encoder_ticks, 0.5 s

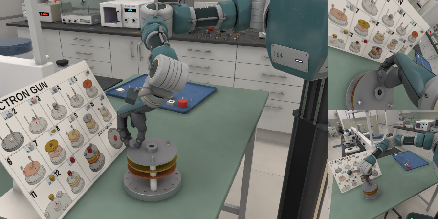R joints 89 17 -101 90 63 -104 136, 568 -34 117, 1 2 -100, 45 -89 -2, 16, tips 16 30 124, 24 59 126, 6 61 126, -10 43 56, -22 41 51. Torso joints 750. Base. Camera 804 635 523, -40 -82 -41, -90 44 -1
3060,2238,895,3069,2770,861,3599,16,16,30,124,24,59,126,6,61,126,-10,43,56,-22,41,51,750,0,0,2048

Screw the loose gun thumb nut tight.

3084,2149,852,2888,2980,797,3843,2,16,43,120,23,52,123,5,50,121,-10,43,55,-21,41,51,749,0,0,2048
